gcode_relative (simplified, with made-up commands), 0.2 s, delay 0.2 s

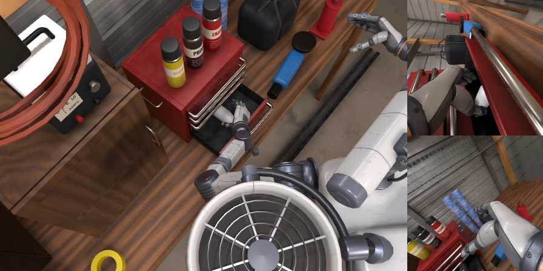R 508 -99 534, 19 93 -31, 98 -17 8, 96, tips 15 -12 123, 21 106 124, 4 106 125, -13 107 122, -28 104 102. L 457 268 110, 50 51 -70, -73 68 -3, 76, tips 15 -1 125, 21 -92 125, 4 -92 126, -13 -92 122, -28 -94 107. Camera -136 392 1432, 36 0 -93, -9 -100 -3

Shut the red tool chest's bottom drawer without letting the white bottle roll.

T2 G91 G1 X-21.8 Y-21.6 Z13.9 A-2.6 B-0.1 C6.2 S76.4
